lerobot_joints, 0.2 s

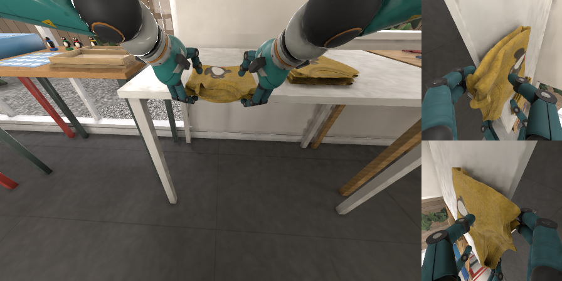R joints 92 54 -91 110 -159 52 87, 587 -69 27, 70 27 -66, -61 -25 -75, 58, tips 0 -38 145, 12 37 147, -12 37 146. L joints 81 55 -77 112 -158 54 74, 584 70 32, 69 -30 -65, 59 -27 76, 57, tips 0 38 145, 12 -36 146, -12 -36 146. Torso joints 425. Base. Head 3 42. Camera 185 4 184, 74 4 -67, 5 -100 0
{"right_j1.pos": 91.6, "right_j2.pos": 54.0, "right_j3.pos": -91.2, "right_j4.pos": 110.4, "right_j5.pos": -159.2, "right_j6.pos": 52.4, "right_j7.pos": 86.8, "right_grip.pos": 46, "right_thumb_x.pos": 0.0, "right_thumb_y.pos": -38.5, "right_thumb_z.pos": 145.4, "right_index_x.pos": 11.5, "right_index_y.pos": 37.2, "right_index_z.pos": 146.6, "right_middle_x.pos": -11.5, "right_middle_y.pos": 36.9, "right_middle_z.pos": 146.5, "left_j1.pos": 80.8, "left_j2.pos": 54.7, "left_j3.pos": -77.4, "left_j4.pos": 111.5, "left_j5.pos": -158.2, "left_j6.pos": 53.9, "left_j7.pos": 73.9, "left_grip.pos": 45, "left_thumb_x.pos": 0.0, "left_thumb_y.pos": 37.6, "left_thumb_z.pos": 145.4, "left_index_x.pos": 11.5, "left_index_y.pos": -35.8, "left_index_z.pos": 146.2, "left_middle_x.pos": -11.5, "left_middle_y.pos": -36.2, "left_middle_z.pos": 146.3, "t1.pos": 424.6, "forward.pos": 0.0, "left.pos": 0.0, "turn_left.pos": 0.0, "pan.pos": 3.1, "tilt.pos": 42.1}

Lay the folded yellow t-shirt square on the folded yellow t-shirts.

{"right_j1.pos": 91.6, "right_j2.pos": 54.0, "right_j3.pos": -91.2, "right_j4.pos": 110.4, "right_j5.pos": -159.2, "right_j6.pos": 52.4, "right_j7.pos": 86.8, "right_grip.pos": 48, "right_thumb_x.pos": 0.0, "right_thumb_y.pos": -38.1, "right_thumb_z.pos": 145.4, "right_index_x.pos": 11.5, "right_index_y.pos": 37.1, "right_index_z.pos": 146.6, "right_middle_x.pos": -11.5, "right_middle_y.pos": 36.8, "right_middle_z.pos": 146.5, "left_j1.pos": 80.8, "left_j2.pos": 54.8, "left_j3.pos": -77.4, "left_j4.pos": 111.4, "left_j5.pos": -158.2, "left_j6.pos": 53.8, "left_j7.pos": 73.8, "left_grip.pos": 47, "left_thumb_x.pos": 0.0, "left_thumb_y.pos": 38.3, "left_thumb_z.pos": 145.2, "left_index_x.pos": 11.5, "left_index_y.pos": -36.9, "left_index_z.pos": 146.2, "left_middle_x.pos": -11.5, "left_middle_y.pos": -36.7, "left_middle_z.pos": 146.2, "t1.pos": 424.6, "forward.pos": 0.0, "left.pos": 0.0, "turn_left.pos": 0.0, "pan.pos": 3.1, "tilt.pos": 42.1}
